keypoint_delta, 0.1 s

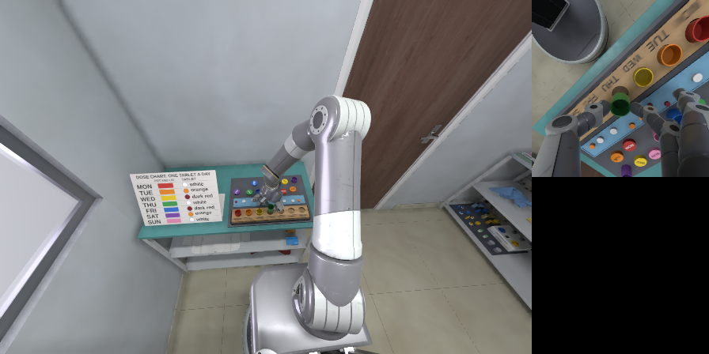R 28 830 509, 0 100 0, -75 0 66, 31, tips 0 -28 176, 30 97 176, 0 26 178, -30 95 176. Base. Camera 921, 0 76 65, 100 0 0

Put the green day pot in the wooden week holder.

R498508498490499510512499490t500505499i500500500m500493498r500500499 B500500500
